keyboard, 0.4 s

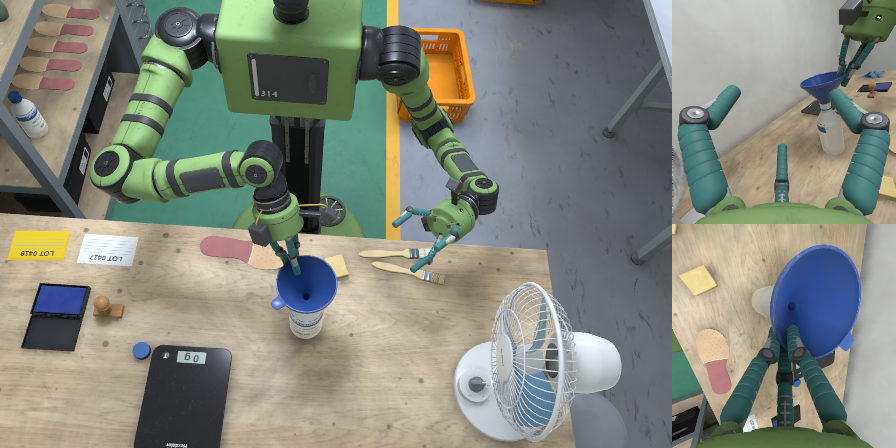R -25 972 419, 25 86 -44, 39 -50 -77, 9. L 203 937 446, -73 -21 -65, -63 -16 76, 102. Camera 1202, 5 88 47, 100 -6 0

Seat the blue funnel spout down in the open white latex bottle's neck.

R> d1 z25
